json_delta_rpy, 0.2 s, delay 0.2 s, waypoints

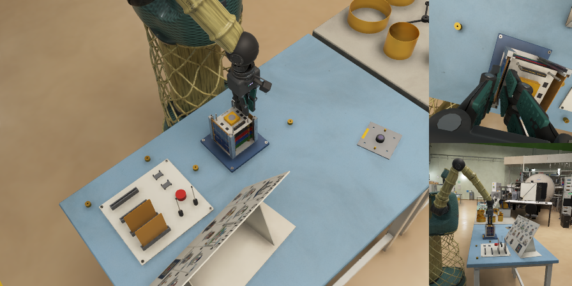R 611 -144 1035, 0 2 -100, 17 -98 -2, 12. Base. Camera 1339 -561 2056, -53 22 -82, 49 87 -8

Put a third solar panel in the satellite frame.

{"arm": {"position": {"x": 11.5, "y": -40.8, "z": 40.0}, "rotation": {"roll": 0.0, "pitch": 0.4, "yaw": -8.3}, "grip": 0.20}, "base": {"forward": -0.1, "left": 0.0, "turn_left": 0.0}}
